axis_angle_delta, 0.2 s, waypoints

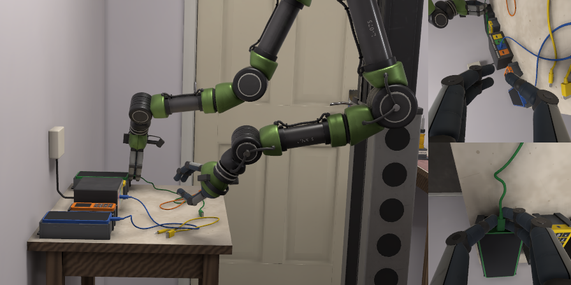R 570 -355 865, 8 6 -100, -10 99 5, 4, tips 0 -10 144, 12 10 146, -12 12 147. L 412 77 943, 68 -68 -29, -1 39 -92, 16, tips 0 17 145, 12 -16 146, -12 -16 146. Base. Camera 393 1727 1347, -4 -98 -17, -100 3 3

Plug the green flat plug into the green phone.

right position: 1.1 0.0 0.2; rotation: -0.01 -1.00 0.09 0.5; gripper: 0.0; thumb: 0.0 2.1 -1.1; index: 0.0 -1.6 -0.7; middle: 0.0 -2.0 -0.9
left position: 0.1 0.0 0.0; rotation: 0.07 1.00 0.01 0.1; gripper: 1.6; thumb: 0.0 0.0 0.0; index: 0.0 0.0 0.0; middle: 0.0 0.0 0.0
base: 0.0 0.0 0.0
